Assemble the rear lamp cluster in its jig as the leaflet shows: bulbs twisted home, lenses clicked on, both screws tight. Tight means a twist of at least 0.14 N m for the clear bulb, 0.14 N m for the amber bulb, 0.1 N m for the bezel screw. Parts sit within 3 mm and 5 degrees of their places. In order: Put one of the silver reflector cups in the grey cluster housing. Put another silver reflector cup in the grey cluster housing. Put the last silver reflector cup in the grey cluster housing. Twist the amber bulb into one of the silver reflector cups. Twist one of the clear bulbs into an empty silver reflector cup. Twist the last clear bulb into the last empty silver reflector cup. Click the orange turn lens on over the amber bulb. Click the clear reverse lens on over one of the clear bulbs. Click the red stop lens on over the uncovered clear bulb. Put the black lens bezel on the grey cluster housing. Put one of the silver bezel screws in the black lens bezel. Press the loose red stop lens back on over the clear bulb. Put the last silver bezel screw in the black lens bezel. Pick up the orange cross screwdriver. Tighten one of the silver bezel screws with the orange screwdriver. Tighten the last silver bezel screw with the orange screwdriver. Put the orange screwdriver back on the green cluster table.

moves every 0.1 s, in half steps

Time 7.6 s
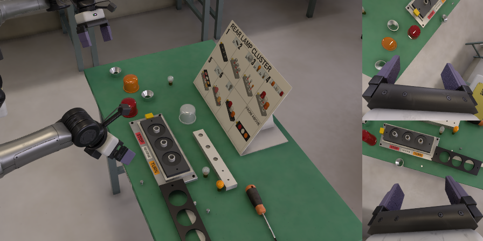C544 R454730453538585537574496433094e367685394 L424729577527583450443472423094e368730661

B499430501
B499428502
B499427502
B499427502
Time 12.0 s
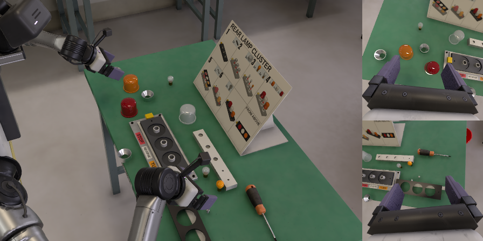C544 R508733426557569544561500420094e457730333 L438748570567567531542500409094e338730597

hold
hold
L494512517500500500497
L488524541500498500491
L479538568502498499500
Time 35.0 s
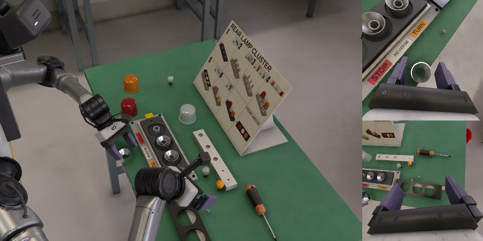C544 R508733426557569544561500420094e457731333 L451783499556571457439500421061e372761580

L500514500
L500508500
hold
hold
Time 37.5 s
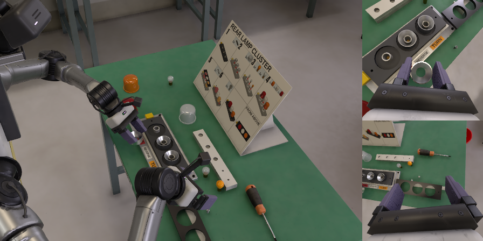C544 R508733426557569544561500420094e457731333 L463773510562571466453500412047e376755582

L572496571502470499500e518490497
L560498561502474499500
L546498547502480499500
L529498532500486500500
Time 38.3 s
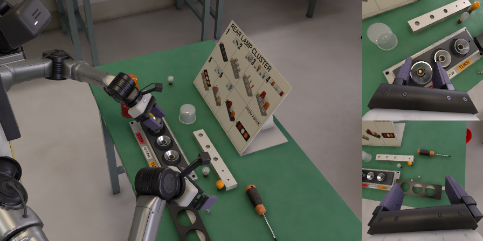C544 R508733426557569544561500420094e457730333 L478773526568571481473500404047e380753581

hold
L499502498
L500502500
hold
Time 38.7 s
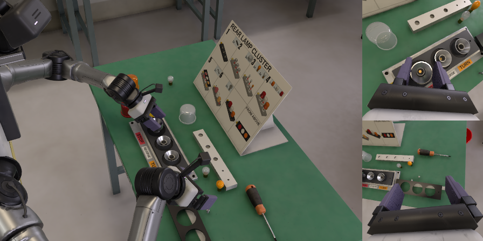C544 R508733426557569544561500420094e457730333 L478773526568571481473500404047e380754581

hold
hold
L500502500
L500506500
L500510500
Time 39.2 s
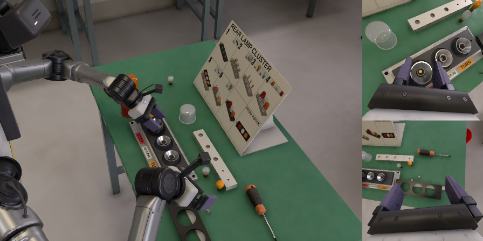C544 R508733426557569544561500420094e457730333 L478774526568571481473500404047e380754581

L500510500
L502510499
L502510499
L500510500
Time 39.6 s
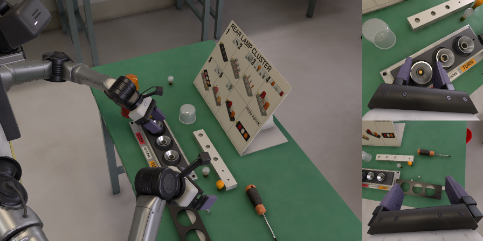C544 R508733426557569544561500420094e457730333 L478776526568571481473500404047e380755580

L498510501
L498510501
L500510500
L500508500
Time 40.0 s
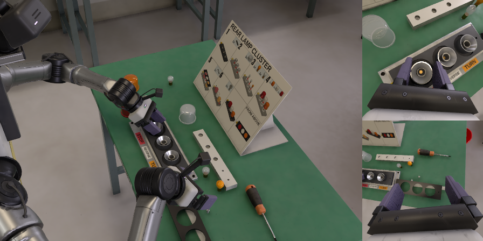C544 R508733426557569544561500420094e457730333 L478779526568571481473500404047e379756580

hold
hold
L500500500500500500514
L500500500500500500511
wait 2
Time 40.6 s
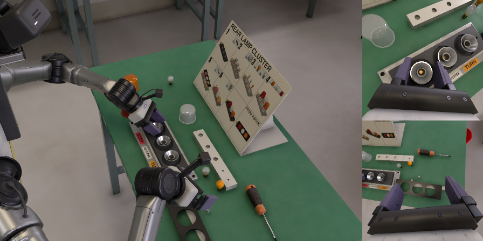C544 R508733426557569544561500420094e457730333 L478779526568571481473500404055e379756580

hold
hold
hold
hold
R508514516495494504496 L500478500
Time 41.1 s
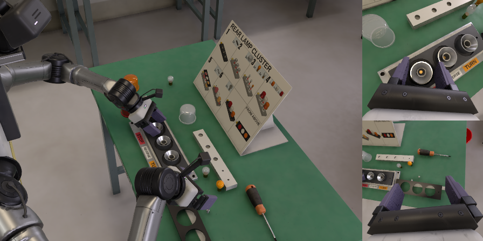C544 R508733426557569544561500420094e457730333 L478779526568571481473500404058e379756580

R517532534488486509487 L499456503500498500500
R526550556483478511500 L488432520500494500500
R533562569478474515479 L474424538500490500500e482458531
R533568575475470518500 L459426554499486498500e463454538
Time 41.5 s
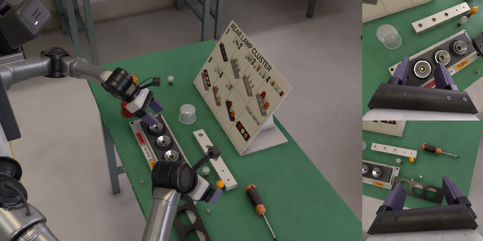C544 R513743436545579542571497430079e465737346 L475766529569571484477500403058e378750583

R534568577473470519486 L452436564499484498500
R535568574475470518500 L447446570500482500500
R534566573475470518491 L446448570500480500500
R534566573474470516500 L444448573500480500500
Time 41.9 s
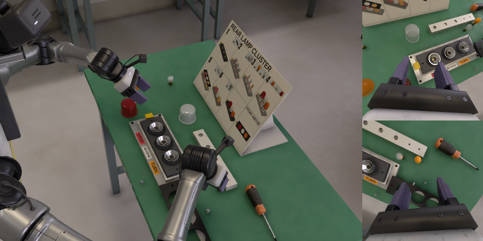C544 R520758452524591534586496449056e475741367 L464754543571570493490500401058e366742591

R534564571474470516495 L443450574500480500500
R529554559480476514500 L443450574499480498500
R524540545485482510500 L444450573499480498500
R515526527490488506500 L444450571500480500500
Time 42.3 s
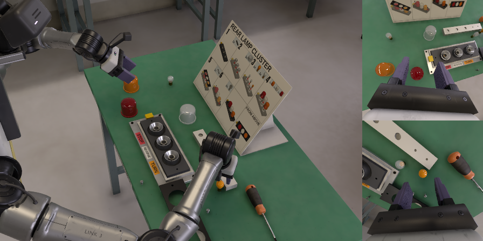C544 R526769465509597522594499466051e480741387 L452743559572569503505500400058e351734596

R508518516494494502500 L446452570500480500500e430450512
R505510507498498501500 L455458560500482500500e439456508
R503508501 L463466549500486500500
R501506497 L475478531500490500500
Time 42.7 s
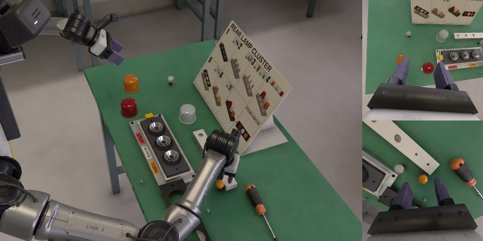C544 R527772467507598520595500469051e480741391 L442734572571569512517500402058e338725598

L486486518
R500502500 L495494508500498500500
hold
hold
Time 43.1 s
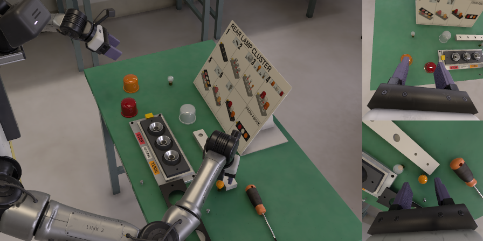C544 R528772467507598520595500469051e480742390 L440732574571569514520500402058e335723598

L500500500
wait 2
R501508502500500500495
R501518502500500500489
R501530504
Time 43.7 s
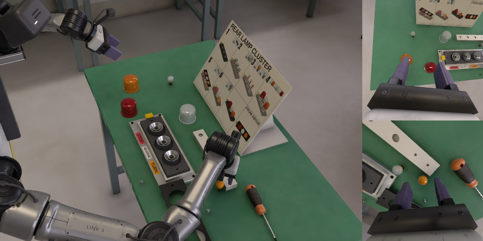C544 R528774467507598520595500469051e480742391 L440732574571569514520500402058e335723598

R500536504500500500487
R500536504
R501530504
R501524502
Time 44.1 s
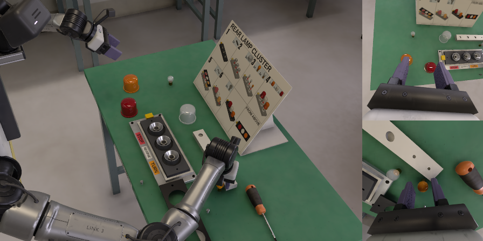C544 R528781468507598520595500468038e479745392 L440732574571569514520500402058e335723598

R501516502
R500510500
R500506500
R500504500
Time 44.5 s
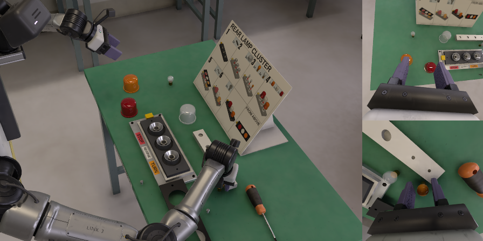C544 R528784468507598520595500469038e479746392 L440732574571569514520500402058e335723598

hold
R500502500500500500477
hold
R500500500
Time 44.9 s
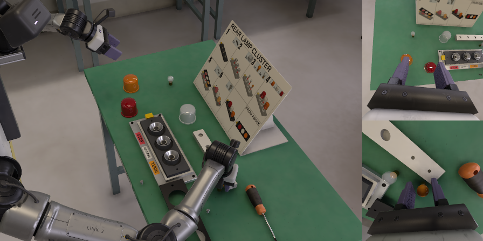C544 R528784468507598520595500469036e479746392 L440732574571569514520500402058e335723598

hold
hold
hold
hold
hold
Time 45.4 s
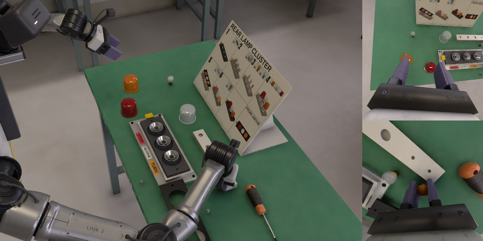C544 R528784468507598520595500469022e479746392 L440732574571569514520500402058e335723598

R500478500500498500490
R497458503500494500500
R478452515500476500500
R456460530500454500500
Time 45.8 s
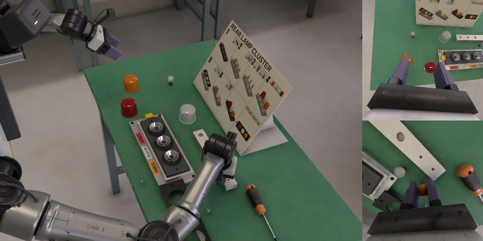C544 R525777470505598521598499480022e480744392 L440732574571569514520500402058e335723598

R443472537500442500500
R440484538499440503500
R442492537499440503500
R443494537500440500500
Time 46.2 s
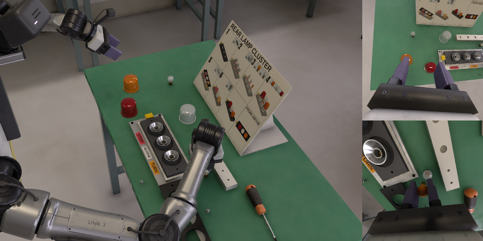C544 R512773478495598520597500524022e481742395 L440732574571569514520500402058e335723598

R445496536500438500500
R445496536500438500500
R445496536500440500500
R443496535501440502500
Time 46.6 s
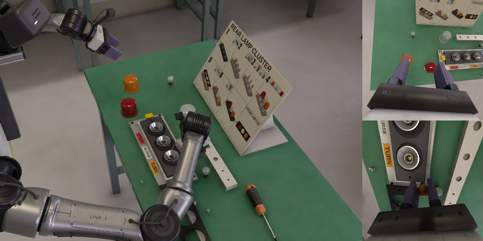C544 R501772486487598516577499564022e481741401 L440732574571569514520500402058e335723598

R445496534501440502500
R445496534500440500500
R454496531500450500500e497502536
R464498523500462500500
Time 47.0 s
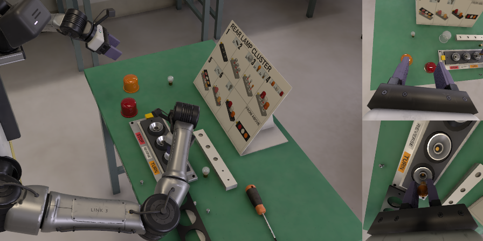C544 R490772492482598510546500589022e480741409 L440732574571569514520500402058e335723598

R476500516500476500500
R486500508500486500500
R495502504
R498504501500498500500
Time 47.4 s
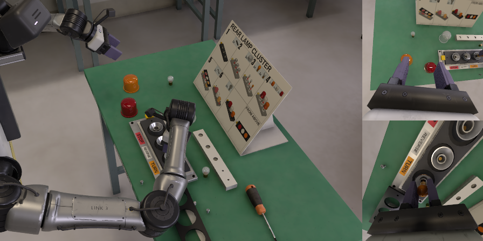C544 R487772494481598508537500593022e480741411 L440732574571569514520500402058e335723598

R500506500
R500504500
R500502500
hold
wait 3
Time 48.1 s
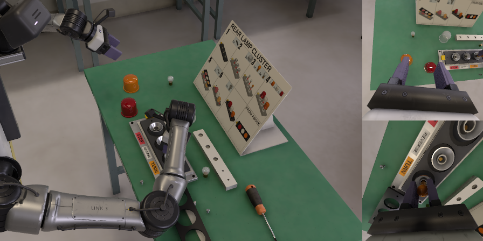C544 R487773494481598508537500593022e480741411 L440732574571569514520500402058e335723598

R500504500
R502508499
R502510499499500503500
R500510500
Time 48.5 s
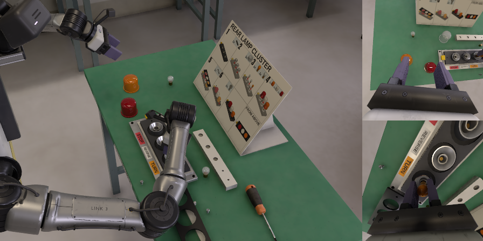C544 R487774494480598508537500593022e480742411 L440732574571569514520500402058e335723598

R500512500
R500512500
R500512500
R500510500
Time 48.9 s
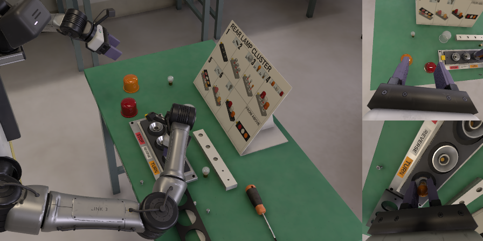C544 R487777494480598507537501593022e479743412 L440732574571569514520500402058e335723598

R500508500
R500504500
hold
hold
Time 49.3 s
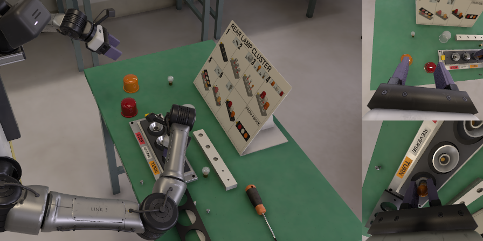C544 R487777494481598508537500593022e479743411 L440732574571569514520500402058e335723598

R501502502500526500500
R501502502500556500500
R501502502498578501500
R503502503498590501500
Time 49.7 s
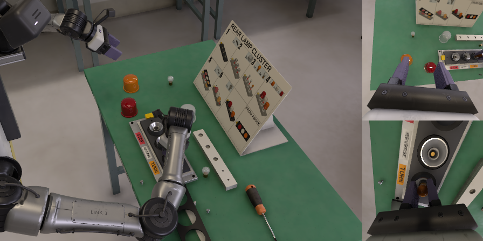C544 R488777494486598515572500569022e479745409 L440732574571569514520500402058e335723598

R503502503498594501500e491524487
R503502501498596501500
R503502501498596501500
R503502501500592500500
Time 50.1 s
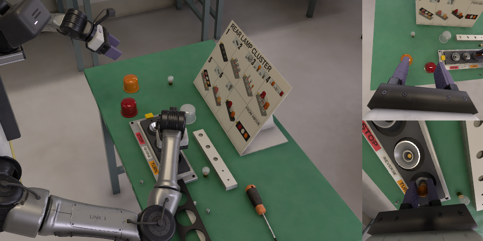C544 R489777495499598521600500507022e477750406 L440732574571569514520500402058e335723598

R502502499500580500500
R502502499499566503500
R502502499498552501500
R502502499500542500500
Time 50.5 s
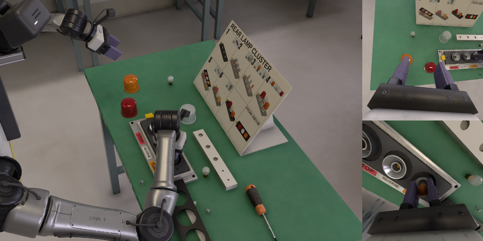C544 R489777494508598519593500463022e476752407 L440732574571569514520500402058e335723598

R502502499500534500500
R502502499500532500500
R502502499500528500500
R502502499500524500500
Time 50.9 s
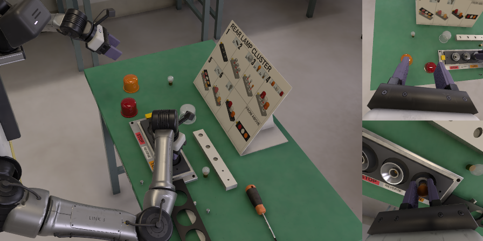C544 R489777494512598518584500445023e475753408 L440732574571569514520500402058e335723598

R500502500498520501500
R500502500498516501500
R500502500500512500500
R500502500500510500500
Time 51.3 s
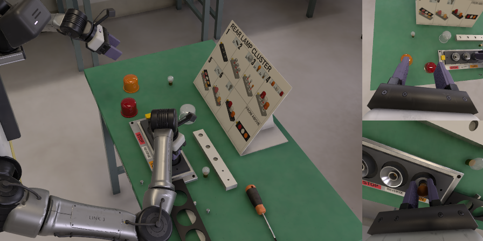C544 R489777494513598516578500438022e475754409 L440732574571569514520500402058e335723598

Re495510504
R500502500500504500500
hold
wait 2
R500502500500502500515
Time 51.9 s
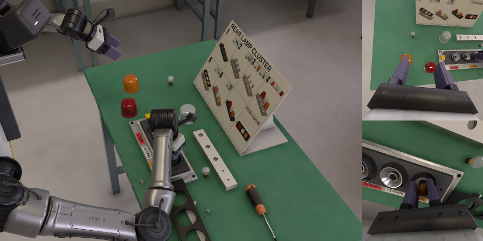C544 R489777494513598516577500436022e474755409 L440732574571569514520500402058e335723598

R500502500500502500514
hold
hold
hold
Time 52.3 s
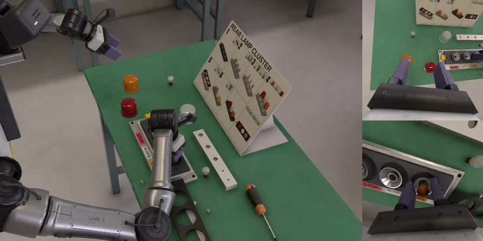C544 R489778494513598516576500435036e474755409 L440732574571569514520500402058e335723598

hold
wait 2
R500476500
R502454499500496500500
R509450496497474499500
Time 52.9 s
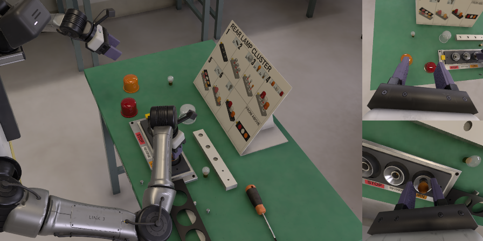C544 R489773494513598516577500436036e475753410 L440732574571569514520500402058e335723598

R519462493495452498503
R522474490495438498500
R522484490497434497500
R522492490496434495500
